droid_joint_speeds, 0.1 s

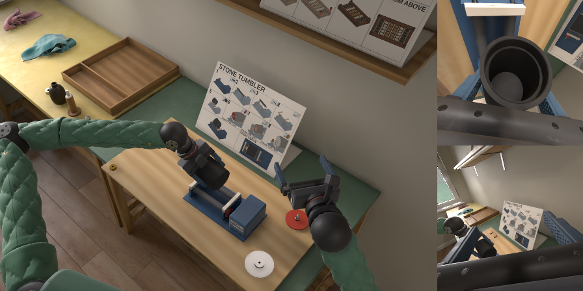R joints 57 33 -13 134 -123 75 24, 660 -142 447, 75 66 -7, 66 -75 2, 110. L joints 105 58 -98 120 -79 56 131, 707 155 166, 24 -51 -83, 88 -24 40, 82. Torso joints 465. Base. Camera -13 -311 1248, 57 35 -74, 52 -86 0

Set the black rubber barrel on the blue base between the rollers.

[0.00, 0.00, 0.00, 0.00, 0.00, 0.00, 0.00, 0.00, -0.16, 0.03, 0.03, 0.02, 0.10, -0.29, 0.13, 0.28, 0.001, 0.000, 0.000, 0.00]
